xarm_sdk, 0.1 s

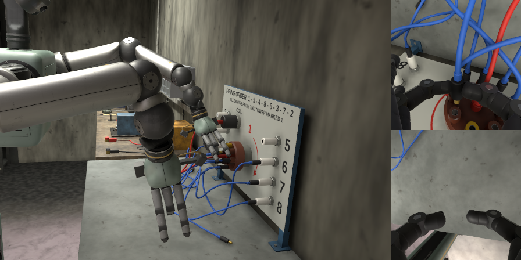R 440 -430 257, 21 34 -92, 1 -94 -35, 24, tips 0 -21 129, 23 103 129, 0 20 131, -23 103 129. L 692 -29 233, 34 -29 -90, 1 95 -31, 8, tips 0 15 127, 23 -77 146, 0 -11 131, -23 -77 145. Base. Camera 297 -1124 602, 27 93 -23, 96 -26 6
right.set_servo_cartesian([440.2, -430.2, 257.0, -159.2, -11.6, -3.9])
right.set_gripper_position(162)
right.move_thumb(0.0, -21.5, 128.5)
right.move_index(23.0, 102.8, 128.7)
right.move_middle(0.0, 20.2, 130.5)
right.move_ring(-23.0, 102.6, 129.0)
left.set_servo_cartesian([692.2, -29.1, 233.4, -161.2, 19.0, -174.5])
left.set_gripper_position(56)
left.move_thumb(0.0, 15.4, 127.5)
left.move_index(23.0, -77.5, 145.6)
left.move_middle(0.0, -10.7, 131.0)
left.move_ring(-23.0, -77.0, 145.0)
base.move(0.0, 0.0, 0.0)

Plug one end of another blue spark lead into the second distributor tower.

right.set_servo_cartesian([440.3, -430.3, 256.9, -159.3, -11.6, -3.9])
right.move_thumb(0.0, -21.3, 128.6)
right.move_index(23.0, 103.7, 127.7)
right.move_middle(0.0, 20.8, 130.9)
right.move_ring(-23.0, 102.8, 128.8)
left.set_servo_cartesian([703.7, -27.4, 237.2, -161.6, 13.9, -177.6])
left.set_gripper_position(0)
left.move_thumb(0.0, 7.1, 122.4)
left.move_index(23.0, -77.4, 145.7)
left.move_middle(0.0, 1.0, 124.7)
left.move_ring(-23.0, -77.2, 145.0)
